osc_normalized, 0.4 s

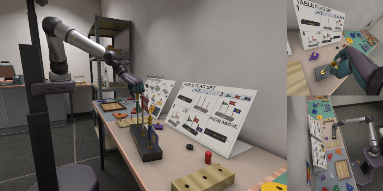R 352 -589 208, 17 4 -98, 47 -88 5, 19, tips 15 23 124, 15 69 125, 6 45 65, -10 43 57, -22 41 51. Base. Camera -46 -1203 353, 57 80 -19, 81 -58 0

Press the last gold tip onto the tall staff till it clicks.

[0.005, -0.002, 0.085, 0.000, 0.000, 0.000, 0.41, 0.000, 0.022, 0.000, 0.004, -0.013, 0.005, 0.000, 0.003, 0.028, -0.006, 0.003, 0.020, 0.005, -0.013, 0.037, 0.000, 0.000, 0.000]
